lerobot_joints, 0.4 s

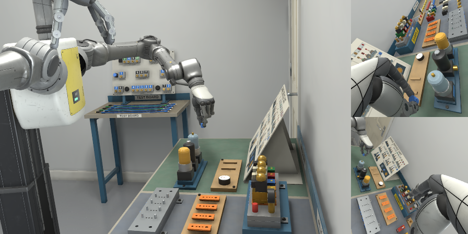R joints 156 134 -97 120 -65 107 -172, 264 -422 522, 0 0 -100, 94 34 0, 104, tips 9 -10 133, 25 112 135, 7 113 135, -11 113 131. L joints 72 64 -83 124 72 -38 14, 568 117 161, 0 0 -100, -40 92 0, 2, tips 17 -38 134, 18 -64 135, 7 -49 68, -11 -46 61. Torso joints 809. Base. Camera 464 -1282 535, 0 97 -24, 100 -2 -8
{"right_j1.pos": 155.7, "right_j2.pos": 133.6, "right_j3.pos": -97.1, "right_j4.pos": 120.1, "right_j5.pos": -64.9, "right_j6.pos": 106.9, "right_j7.pos": -172.5, "right_grip.pos": 100, "right_thumb_x.pos": 8.8, "right_thumb_y.pos": -10.0, "right_thumb_z.pos": 133.1, "right_index_x.pos": 24.9, "right_index_y.pos": 112.3, "right_index_z.pos": 134.9, "right_middle_x.pos": 6.5, "right_middle_y.pos": 112.7, "right_middle_z.pos": 135.3, "right_ring_x.pos": -11.4, "right_ring_y.pos": 113.1, "right_ring_z.pos": 131.3, "left_j1.pos": 72.3, "left_j2.pos": 64.3, "left_j3.pos": -83.4, "left_j4.pos": 123.7, "left_j5.pos": 71.8, "left_j6.pos": -38.3, "left_j7.pos": 13.8, "left_grip.pos": 2, "left_thumb_x.pos": 16.5, "left_thumb_y.pos": -38.0, "left_thumb_z.pos": 133.9, "left_index_x.pos": 17.9, "left_index_y.pos": -64.4, "left_index_z.pos": 135.2, "left_middle_x.pos": 6.9, "left_middle_y.pos": -48.6, "left_middle_z.pos": 67.7, "left_ring_x.pos": -10.7, "left_ring_y.pos": -46.0, "left_ring_z.pos": 60.5, "t1.pos": 809.5, "forward.pos": 0.0, "left.pos": 0.0, "turn_left.pos": 0.0}

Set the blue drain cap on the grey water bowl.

{"right_j1.pos": 155.7, "right_j2.pos": 133.6, "right_j3.pos": -97.0, "right_j4.pos": 120.1, "right_j5.pos": -64.9, "right_j6.pos": 106.8, "right_j7.pos": -172.4, "right_grip.pos": 100, "right_thumb_x.pos": 8.8, "right_thumb_y.pos": -9.9, "right_thumb_z.pos": 133.1, "right_index_x.pos": 24.9, "right_index_y.pos": 112.2, "right_index_z.pos": 134.9, "right_middle_x.pos": 6.5, "right_middle_y.pos": 112.7, "right_middle_z.pos": 135.4, "right_ring_x.pos": -11.4, "right_ring_y.pos": 113.1, "right_ring_z.pos": 131.4, "left_j1.pos": 71.4, "left_j2.pos": 59.4, "left_j3.pos": -82.2, "left_j4.pos": 129.5, "left_j5.pos": 63.1, "left_j6.pos": -42.6, "left_j7.pos": 23.5, "left_grip.pos": 0, "left_thumb_x.pos": 18.3, "left_thumb_y.pos": -54.1, "left_thumb_z.pos": 128.5, "left_index_x.pos": 20.0, "left_index_y.pos": -48.5, "left_index_z.pos": 129.2, "left_middle_x.pos": 6.9, "left_middle_y.pos": -48.7, "left_middle_z.pos": 67.6, "left_ring_x.pos": -10.7, "left_ring_y.pos": -45.6, "left_ring_z.pos": 60.5, "t1.pos": 809.4, "forward.pos": 0.0, "left.pos": 0.1, "turn_left.pos": 0.0}
